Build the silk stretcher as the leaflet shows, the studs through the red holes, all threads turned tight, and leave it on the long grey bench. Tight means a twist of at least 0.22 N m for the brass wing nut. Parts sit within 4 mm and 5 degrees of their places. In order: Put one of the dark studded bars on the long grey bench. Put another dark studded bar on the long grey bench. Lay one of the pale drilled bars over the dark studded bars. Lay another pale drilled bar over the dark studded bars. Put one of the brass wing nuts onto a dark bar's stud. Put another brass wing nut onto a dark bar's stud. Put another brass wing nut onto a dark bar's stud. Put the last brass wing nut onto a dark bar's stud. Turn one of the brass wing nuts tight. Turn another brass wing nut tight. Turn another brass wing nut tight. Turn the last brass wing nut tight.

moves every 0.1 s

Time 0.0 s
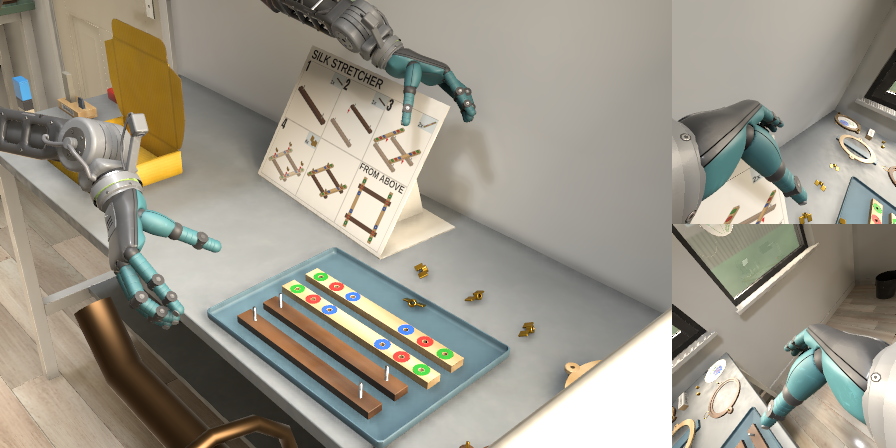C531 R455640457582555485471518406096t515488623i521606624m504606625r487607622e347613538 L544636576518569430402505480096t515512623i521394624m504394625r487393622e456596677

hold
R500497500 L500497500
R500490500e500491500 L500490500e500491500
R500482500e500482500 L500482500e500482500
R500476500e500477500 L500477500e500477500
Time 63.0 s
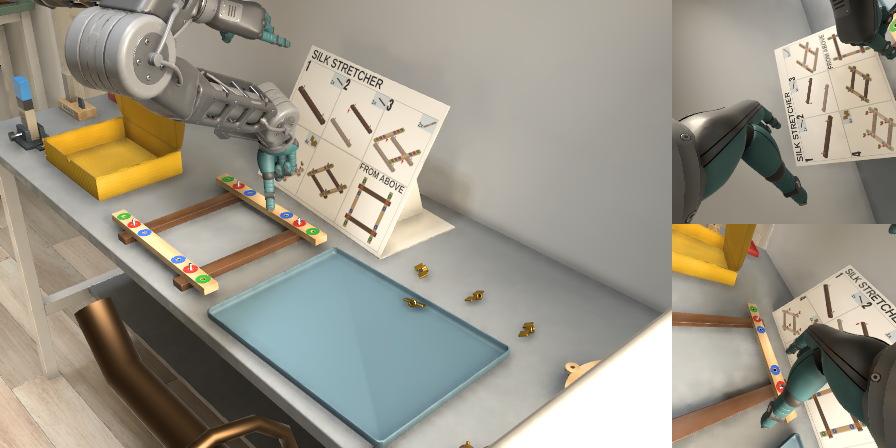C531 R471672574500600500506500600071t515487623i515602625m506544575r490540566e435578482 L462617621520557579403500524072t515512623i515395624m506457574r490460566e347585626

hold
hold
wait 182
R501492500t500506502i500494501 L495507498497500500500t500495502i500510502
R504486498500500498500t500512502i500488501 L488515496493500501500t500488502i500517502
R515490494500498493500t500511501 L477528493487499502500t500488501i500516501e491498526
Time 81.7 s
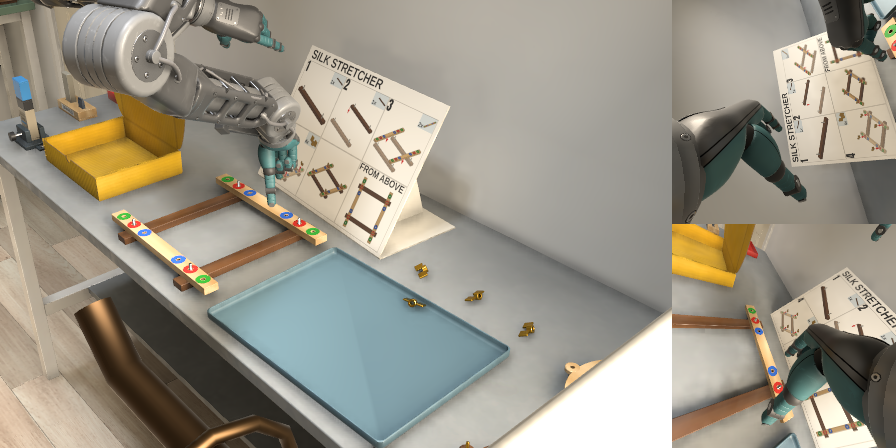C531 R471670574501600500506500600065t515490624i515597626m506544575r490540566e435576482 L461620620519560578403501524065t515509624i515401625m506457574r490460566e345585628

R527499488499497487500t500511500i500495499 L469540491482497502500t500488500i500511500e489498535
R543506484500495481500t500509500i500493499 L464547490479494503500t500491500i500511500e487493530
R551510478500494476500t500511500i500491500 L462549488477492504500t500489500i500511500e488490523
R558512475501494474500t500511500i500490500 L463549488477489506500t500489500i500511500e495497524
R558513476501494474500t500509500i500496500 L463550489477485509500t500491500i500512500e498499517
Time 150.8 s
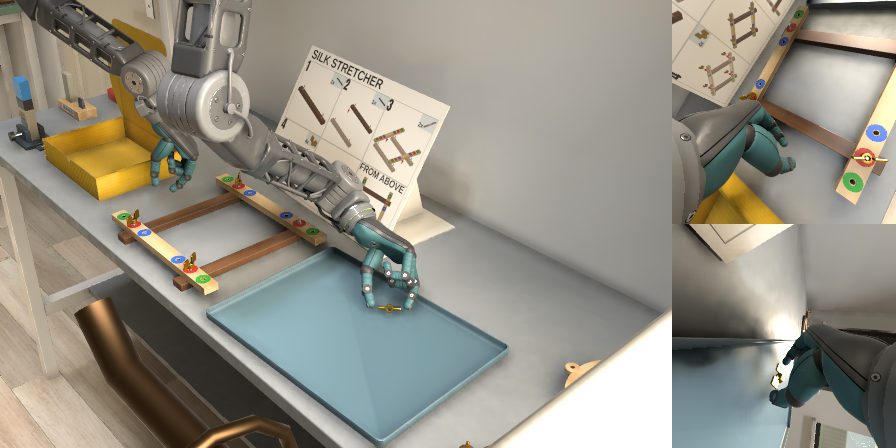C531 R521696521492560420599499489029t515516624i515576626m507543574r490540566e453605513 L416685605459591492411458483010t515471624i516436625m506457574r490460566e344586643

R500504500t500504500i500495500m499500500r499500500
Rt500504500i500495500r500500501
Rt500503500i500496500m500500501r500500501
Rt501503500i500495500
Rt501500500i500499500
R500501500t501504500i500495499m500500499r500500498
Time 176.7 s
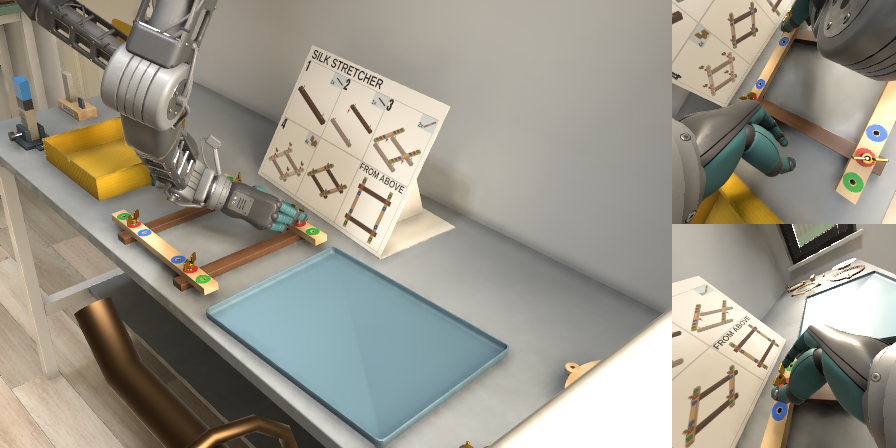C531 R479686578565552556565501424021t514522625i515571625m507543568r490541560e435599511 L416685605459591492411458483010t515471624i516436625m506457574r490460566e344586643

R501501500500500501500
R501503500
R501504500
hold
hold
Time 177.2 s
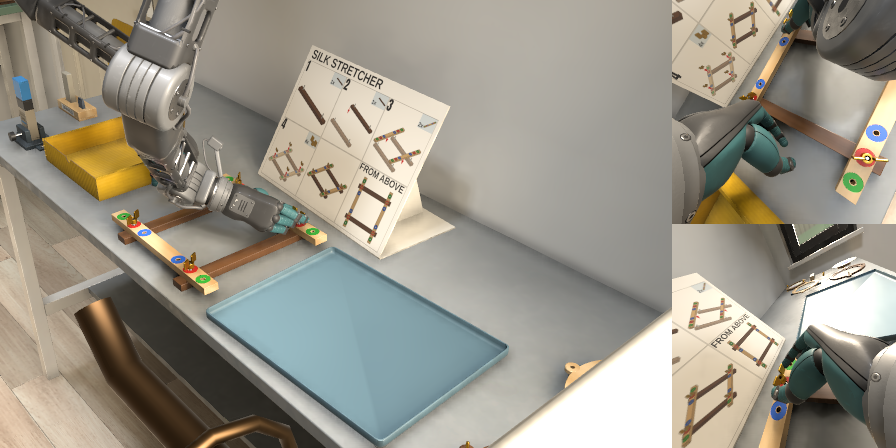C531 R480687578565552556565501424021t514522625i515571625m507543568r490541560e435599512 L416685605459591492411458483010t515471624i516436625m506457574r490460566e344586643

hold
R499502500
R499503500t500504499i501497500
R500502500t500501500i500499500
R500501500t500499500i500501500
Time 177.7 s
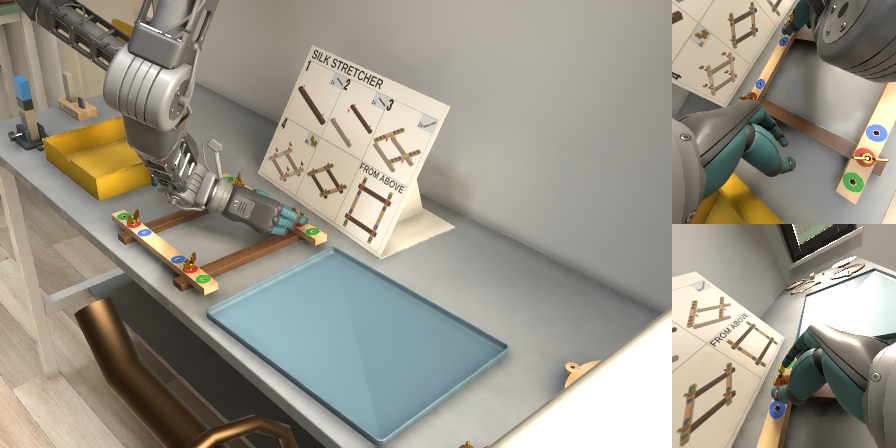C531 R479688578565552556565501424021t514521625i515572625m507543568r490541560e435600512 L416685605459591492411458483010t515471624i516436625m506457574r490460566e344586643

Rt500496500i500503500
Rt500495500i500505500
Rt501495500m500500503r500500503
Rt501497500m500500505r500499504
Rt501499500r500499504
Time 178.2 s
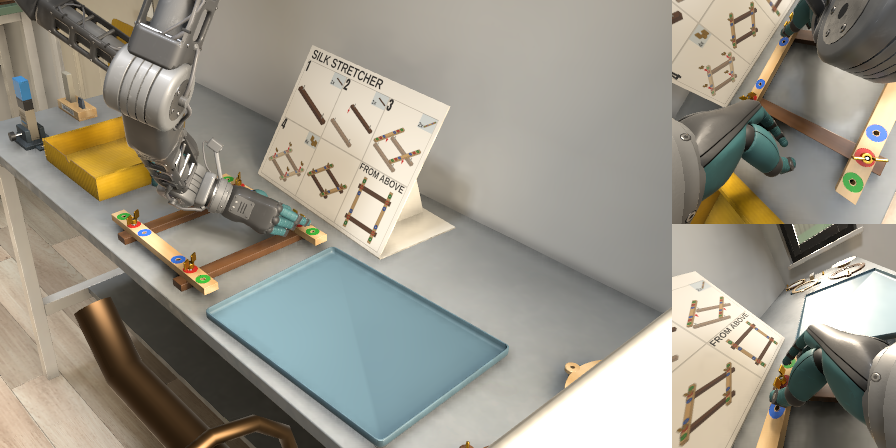C531 R479688578565552556565501424029t515516625i515577625m507543572r490540564e435600512 L416685605459591492411458483010t515471624i516436625m506457574r490460566e344586643

R500498500t500505500i500496500m500500504r500500503
R501489500t501507499m500500501r500500501
R502480499500502500500t500505500m500500501r500500501
R510474498500506500500t500504499i500496499
R520471497500510500500t500499500i500499500e495494493
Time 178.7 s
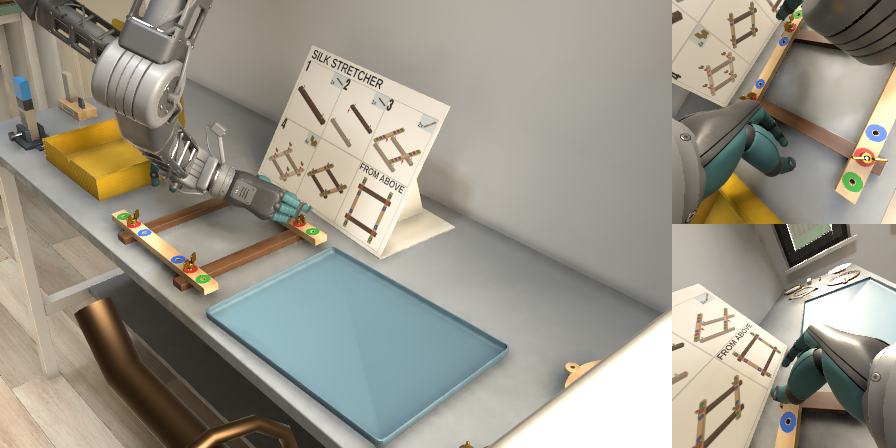C531 R481681578567552553561502421021t515522624i515572625m507543574r490540566e433597509 L416685605459591492411458483010t515471624i516436625m506457574r490460566e344586643

R532466496500516499500t500499500e504499496
R541462494500522499500e512506500
R544462495501524500500e513509506
R541464496500522500500e506509512
R530473497500516500500
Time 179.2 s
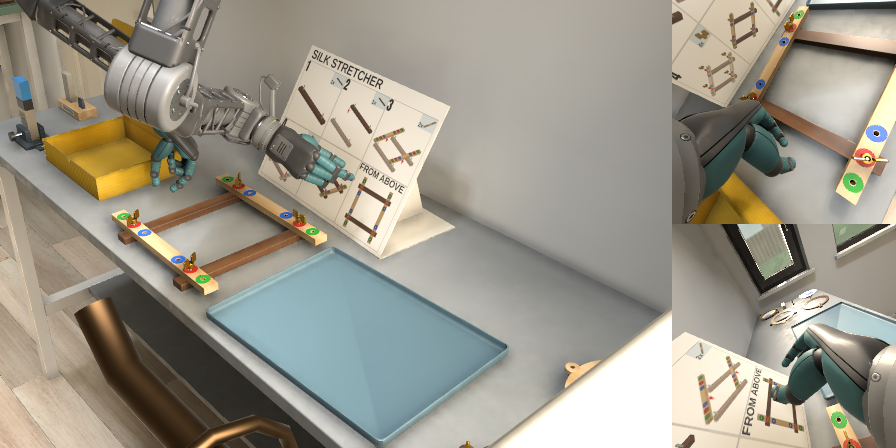C531 R504661574582552523526502404022t515521624i515572625m507543574r490540566e437599510 L416685605459591492411458483010t515471624i516436625m506457574r490460566e344586643

R519483498500511499500
R509492498
hold
R501500500500500500500
hold
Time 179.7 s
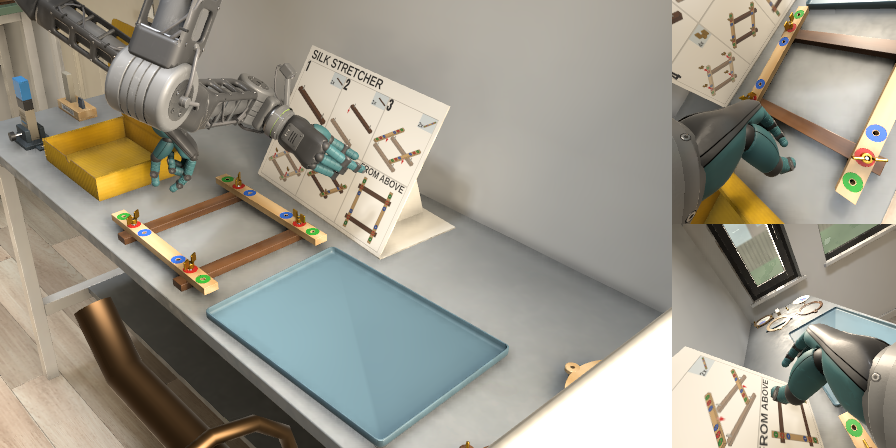C531 R507658573584552518520501402022t515521624i515572625m507543574r490540566e436600512 L416685605459591492411458483010t515471624i516436625m506457574r490460566e344586643

R500498500
R500492500
R500488500
R500495500
R499505500
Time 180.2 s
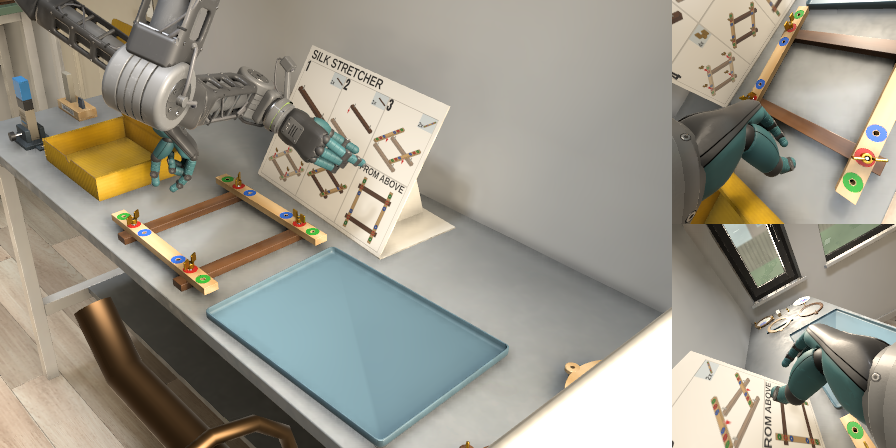C531 R507655573584552518520501402022t515521624i515572625m507543574r490540566e435599512 L416685605459591492411458483010t515471624i516436625m506457574r490460566e344586643

R500507500
hold
hold
hold
B501496500
B503484500
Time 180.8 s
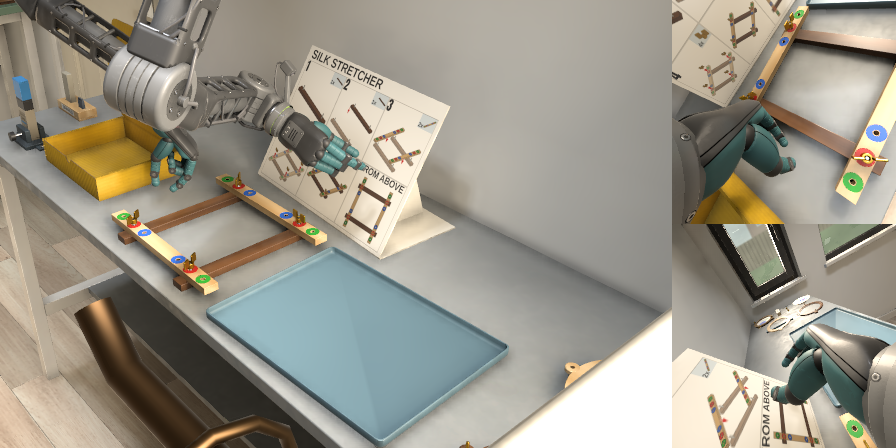C531 R507656573584552518520502402022t515521624i515572625m507543574r490540566e436600512 L416685605458591492411458483010t515471624i516436625m506457574r490460566e344586643

B506469500
B507459500
B507460500
B505471500
B502487500
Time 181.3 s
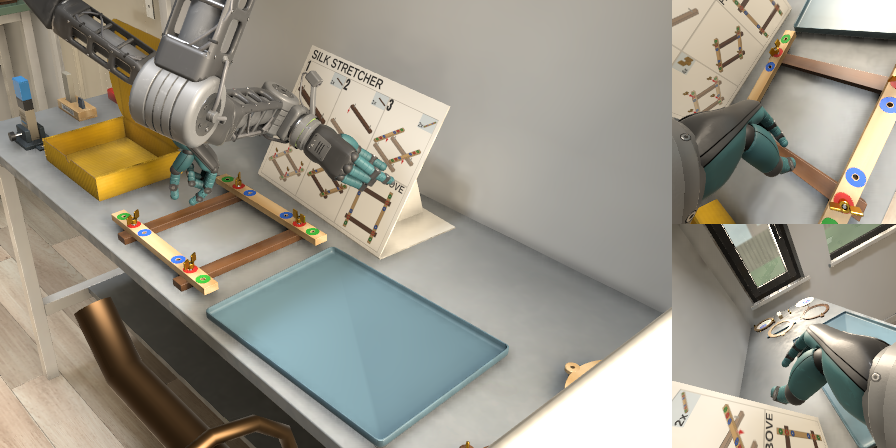C531 R519656560584552518520501402022t515521624i515572625m507543574r490540566e448600498 L427685591459591492411458483010t515471624i516436625m506457574r490460566e356586629

hold
hold
hold
hold
hold
R500499500 L500499500t499498500
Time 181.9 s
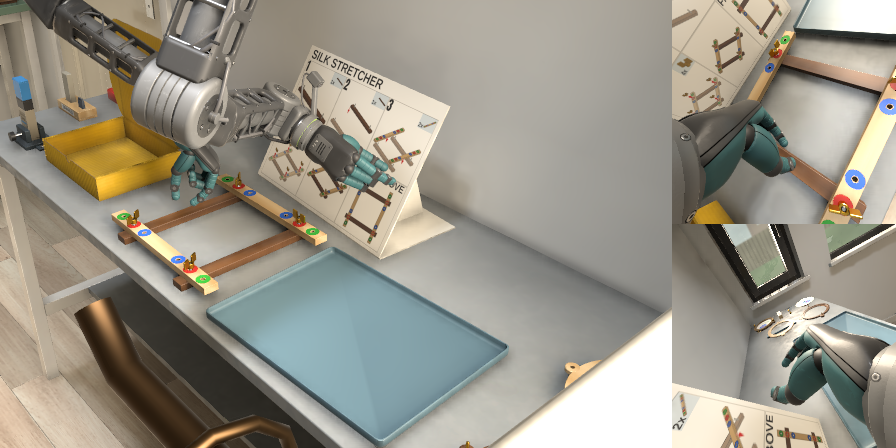C531 R520656559584552518520502402022t515521624i515572625m507543574r490540566e448600498 L428685591459591492411458483010t515471624i516436625m506457574r490460566e356586629

R500491500 L502495498499499499500t500496499i500502499r500500499
R498484499500498501500 L505492496497498497500t500492498i500507498m500500497r500500498
R493487497499492502500 L514496487492496492500t500498500i499501500m500500499r500500499
R487494494498485504500 L524503477487493487500t500496499i500503499m500500499r500500499
R479502490497477507500 L534507468482490481500t501492498i501507498m500500497r500500497
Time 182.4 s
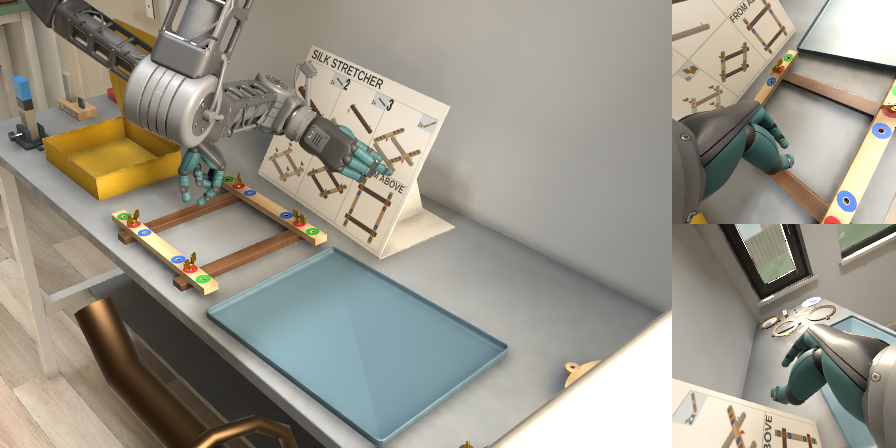C531 R517652558579555526531501405022t515521624i515572625m507543574r490540566e447596490 L434683585470593480408466482003t515466624i516439624m506457573r490460565e356586628

R473507489496471509500 L540509463479487477500t500504501i500497501m500500501r500500501
R470510488494467509500e527470448 L542510461479486476500i499495502
R470511489493466509500e534470453 L541510462480487476500
R471511489492466508500e536471461 L532511469484490480500
R470511490491467507500e536474468 L521512478489493486500
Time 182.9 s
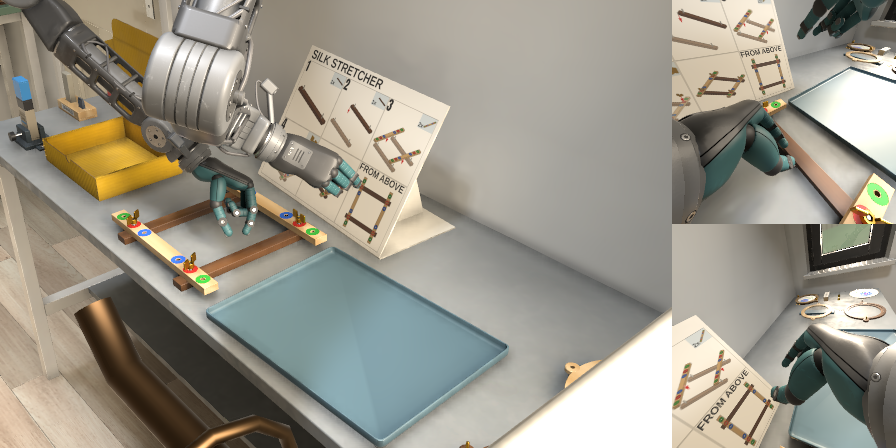C531 R500657553544570556578501438022t515521624i515572625m507543574r490540566e461580465 L456688564514583446405495468007t515469624i515437625m506457574r490460566e364589612

R470511491490467505500 L511511489494496492500
R471511491489466504500 L504510497
R470511492489466503500 L500506501
R470511492489466502500 L500502500
R469511493489467500500
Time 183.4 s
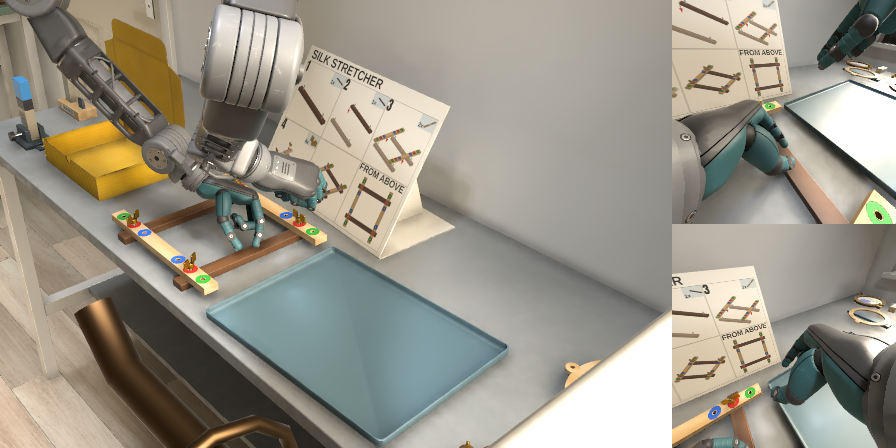C531 R482663549502584555600501495022t515521624i515572625m507543574r490540566e478570455 L459692561522579442406500465008t515470625i515437625m506457574r490460566e368591605

R470511493488467499500
R469511493489466498500
R468511493489466496500
R468512494490466495500
R467512494491467494500
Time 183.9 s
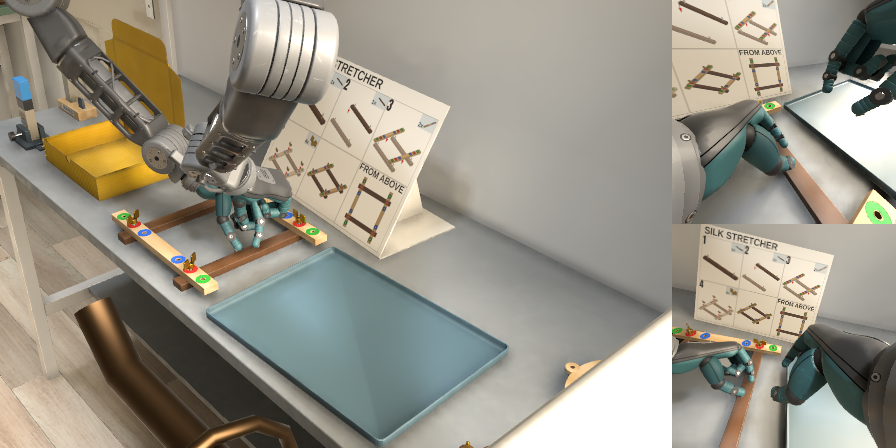C531 R466669545482593533587500549022t515521624i515572625m507543574r490540566e486568454 L459692561522579442406500465008t515470625i515437625m506457574r490460566e368591605

R467511493492467492500
R466511493492466491500
R466511494493466491500
R466512493494467490500
R465512492496467490500
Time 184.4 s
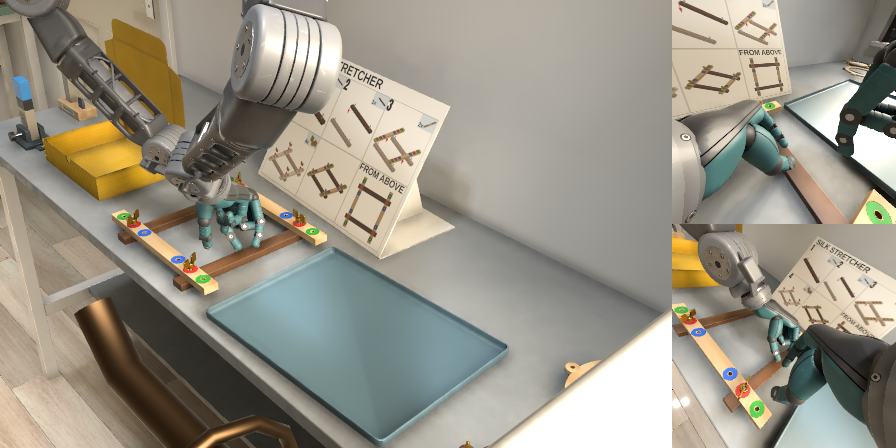C531 R446676540486599506537500593022t515521624i515572625m507543574r490540566e485571456 L459692561522579442406500465008t515470625i515437625m506457574r490460566e368591605

R466512492498467490500
R471510493499471491500
R477509495499478492500
R487509497500487495500
R495508499500494499500
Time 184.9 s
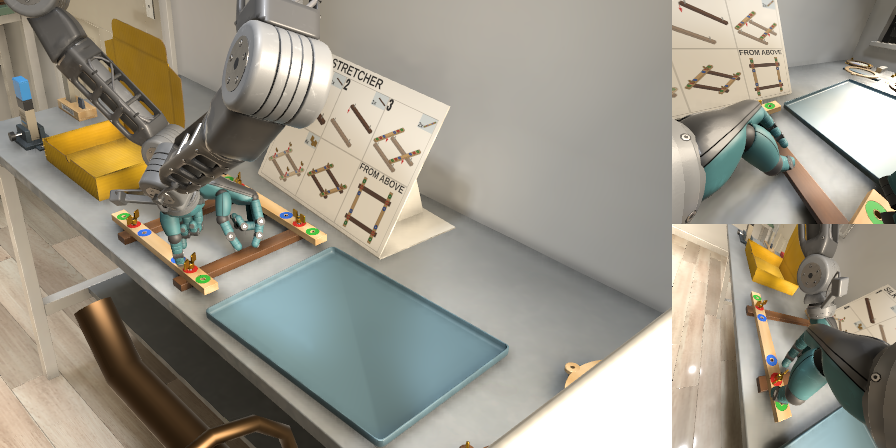C531 R433682536500600500493500600022t515521624i515572625m507543574r490540566e483576459 L459692561521579442406500465008t515470625i515437625m506457574r490460566e368591605

R499505499
hold
hold
hold
L500501500
L500503500
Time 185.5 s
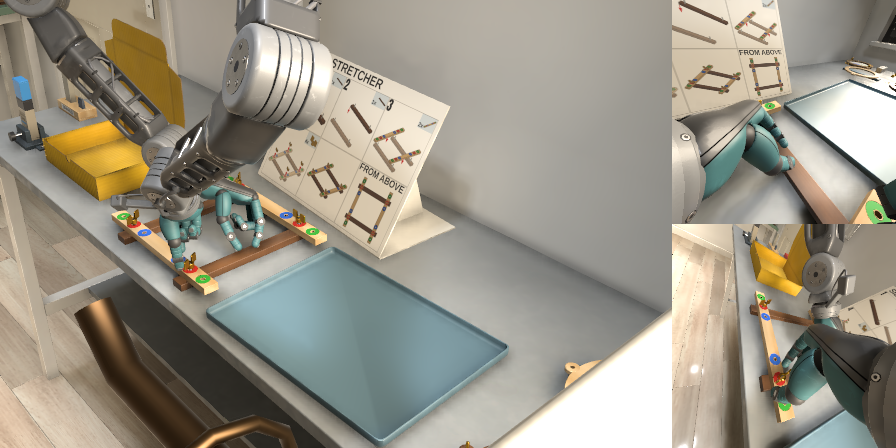C531 R433683536500600500491500600022t515521624i515572625m507543574r490540566e483577460 L459692561522579442406500465008t515470625i515437625m506457574r490460566e368591605

L500506500
L500507500
L500507500
hold
Lt497500500i499498501
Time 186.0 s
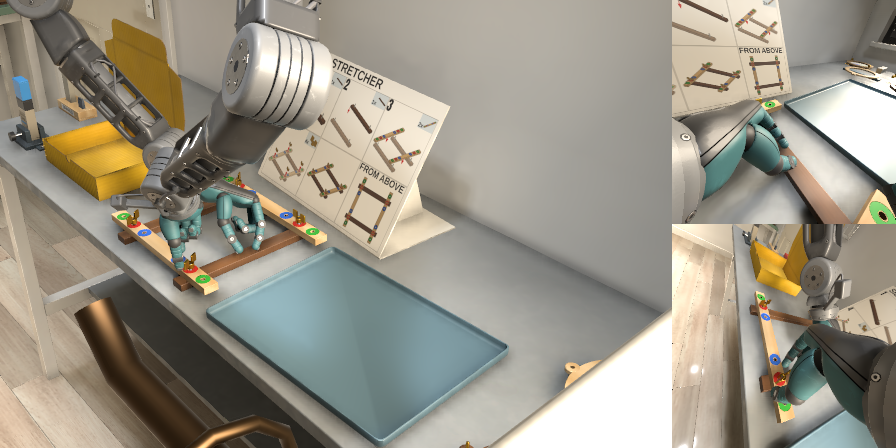C531 R433683536500600500491500600022t515521624i515572625m507543574r490540566e483577460 L460694561522578442406501465007t517470625i516439625m506457574r490460566e370592605

Li499497501
Lt496499500i499496501
R500501500
R499505499500500499500 L498508499t495499499i499495501
R499509499 L498510500
R500509501 Lt494499499i498495501
R503507503 L498510499i498494501
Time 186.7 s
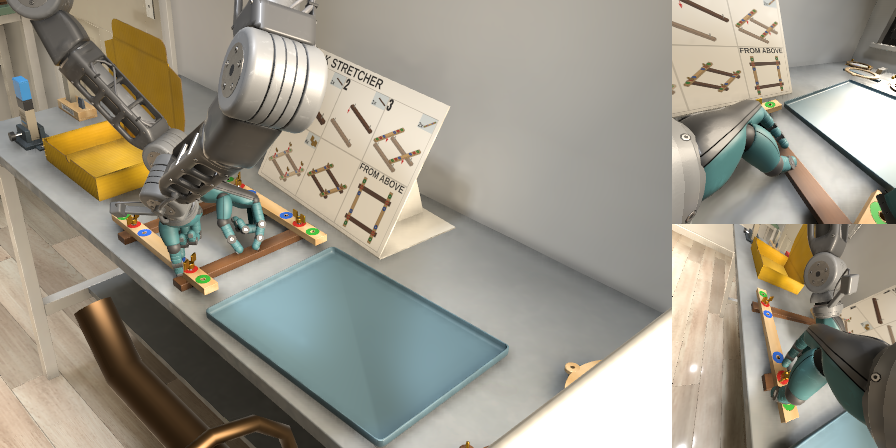C531 R432686536500600500491500600022t515521624i515572625m507543574r490540566e481579461 L460694562523578441406501465008t518471624i516439625m506457574r490460566e370592605

R508503506 Lt493499500i498493502
R514501506 Lt495499499i499495501
R518500501 Lt497495499i500502500m500500499r500500499
R519500493 Lt498490498i500506499m500500497r500500497
R516500485 Lt498488497i501508498
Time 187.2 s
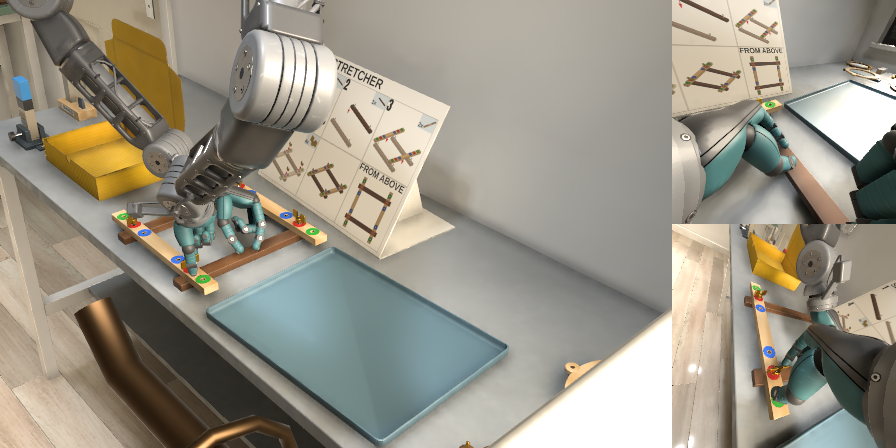C531 R439687538500600500491500600022t515521624i515573626m507543574r490540566e485578461 L460694562523578442406501465004t518468624i516441624m506456573r490460565e370592605

R511500480 Li501507498m500500497r500500497
R499500479 Lt498497499i500503499m500500497r500500497
R490500482i500496499 L495509499t497502501i499498501m500500497
R482500490 L495510499t497505502i498496502m500500497r500500497
R478500498i501496500 L495511499t497506502i499495502r500499498
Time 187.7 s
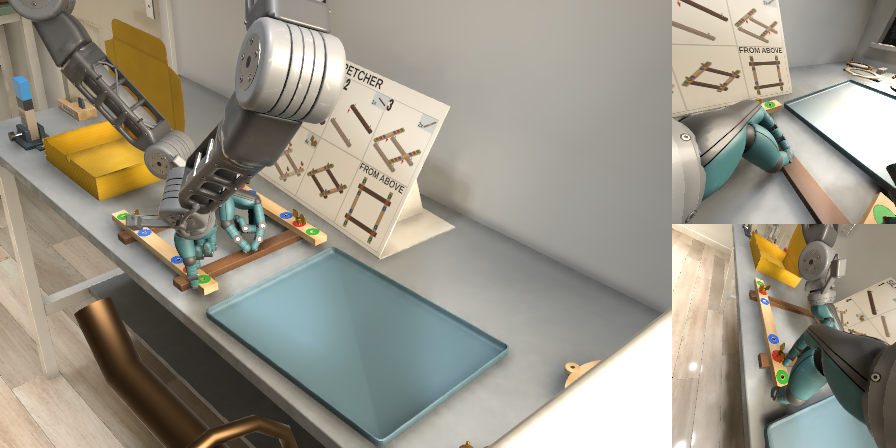C531 R438687529501600500491500600022t515521624i514574625m507543574r490540566e486575459 L461694561523578442406501465000t518460622i517446622m507456568r490460560e370592604

R479499508i501496500 Lt497507502i499494502r500499500
R482499514 Li499493502m500500502r500499502
R489500519i501500500 Lt496508502m500500503r500500503
R498500520i501504501 Li498492503m500500503
R508500518i500506501 Lm500500502r500501502
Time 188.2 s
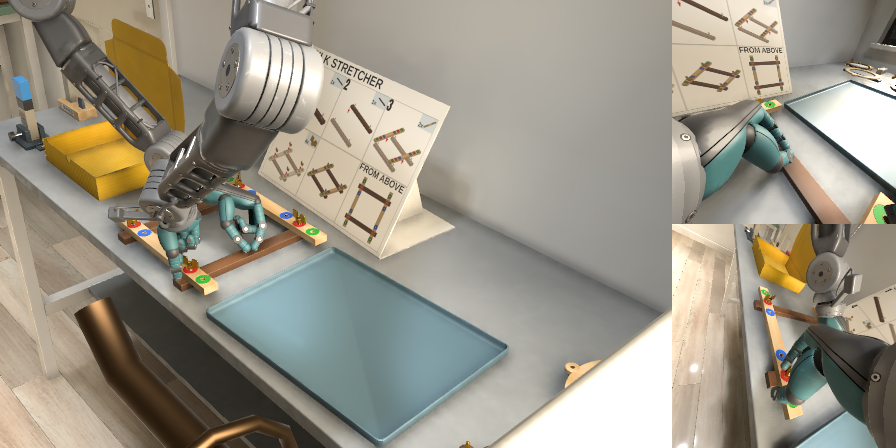C531 R432687535500600500491500600019t515521624i516566624m507543574r490540566e480579461 L461694561523578442406501465000t519460621i517446622m507456569r490459561e371592605

R515500512i500507501 Lm500500502r500500502
R520500503i499507501 Lr500500502
R522500494i499506501 Lm500500502
R518500486 Lt496509503
R512500481i499501500
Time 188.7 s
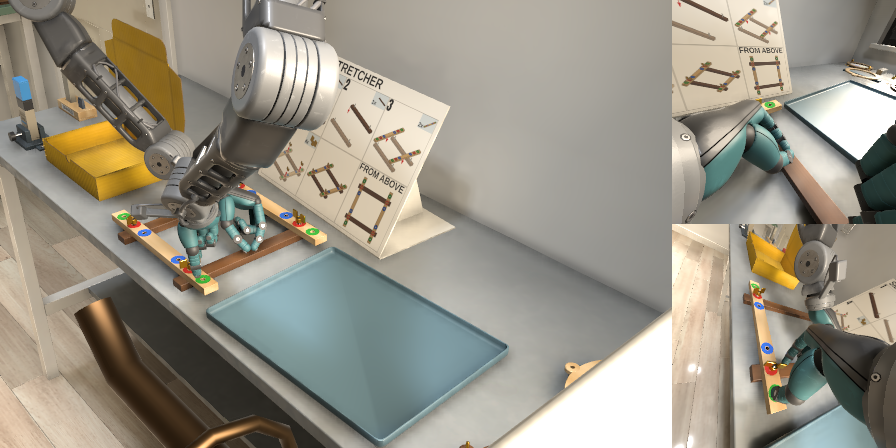C531 R440687536500600500491500600024t515521624i516577626m507543574r490540566e485577460 L461694562523578442406501465000t519460622i517446622m507457572r490459564e371592604

R502500480i499498499 Li498491503r500500501
R493501482i499495499
R485501489i500493499
R480500497i500493499
R479499506i501493499
